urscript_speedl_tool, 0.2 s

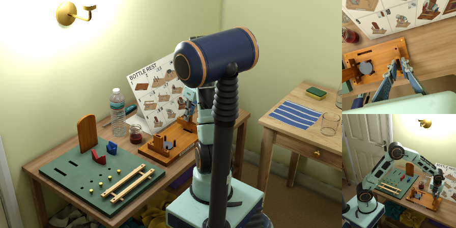R 80 1078 1693, -17 98 13, 62 0 78, 15. Base. Camera 1964, 0 53 85, 100 0 0

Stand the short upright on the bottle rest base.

speedl(in_tool([0.000, 0.000, 0.000, 0.00, 0.00, 0.00]), a=5)
rq_move(255)
set_base([0.000, 0.000, 0.00])
